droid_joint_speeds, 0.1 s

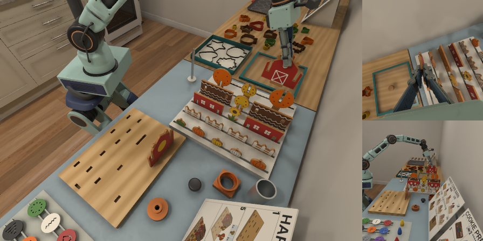R joints -10 44 -4 54 -14 58 38, 770 30 231, 43 -20 -88, -43 -90 -1, 7. Torso joints 335. Base. Camera 518 -594 609, -12 60 -79, 98 21 0

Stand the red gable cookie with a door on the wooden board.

[-0.02, -0.48, -0.13, 0.51, -0.08, 0.18, 0.50, 0.95, 0.000, 0.000, 0.000, 0.00]
